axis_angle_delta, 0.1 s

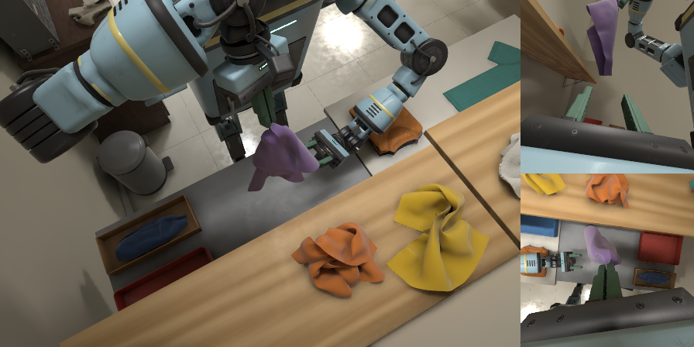R 345 -110 574, 35 0 -94, 32 -94 12, 2. L 325 18 235, 14 -84 53, -99 -16 1, 50. Base. Camera 610 -234 1045, -35 13 -93, 47 88 -6

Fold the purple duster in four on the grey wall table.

right position: 0.0 0.0 0.0; gripper: 0.4
left position: 0.5 -0.8 0.2; rotation: -0.76 -0.06 -0.65 4.6; gripper: 5.0
base: 0.0 0.0 0.0
